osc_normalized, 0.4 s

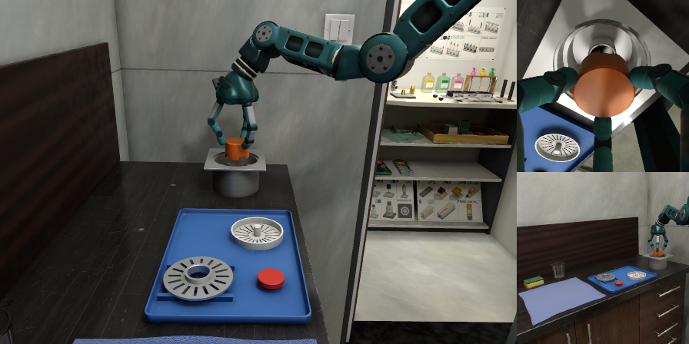R 613 -61 128, 0 0 -100, -88 -47 0, 52, tips 0 -34 152, 31 18 152, -29 17 152. Base. Camera 233 798 421, 33 -87 -37, -93 -36 3

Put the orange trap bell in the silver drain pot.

[0.004, -0.001, -0.183, 0.000, 0.000, 0.000, 0.50, 0.000, 0.000, 0.000, 0.000, 0.000, 0.000, 0.000, 0.000, 0.000, 0.000, 0.000, 0.000]
